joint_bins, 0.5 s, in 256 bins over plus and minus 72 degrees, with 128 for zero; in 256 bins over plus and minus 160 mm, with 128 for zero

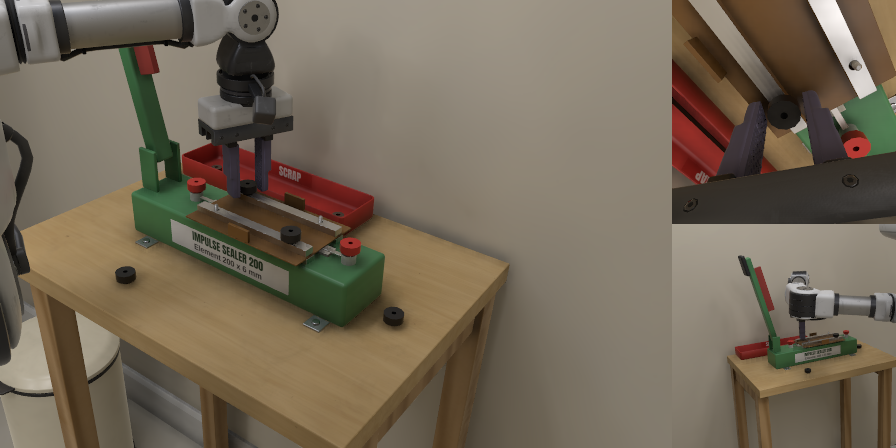R joints -62 95 87 99 85 92 82, 747 105 94, 0 0 -100, -87 50 0, 31. Torso joints 589. Base. Camera 76 -327 487, 79 36 -49, 43 -90 5

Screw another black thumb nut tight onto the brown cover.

128 132 131 128 125 125 30 71 128 128 128 128
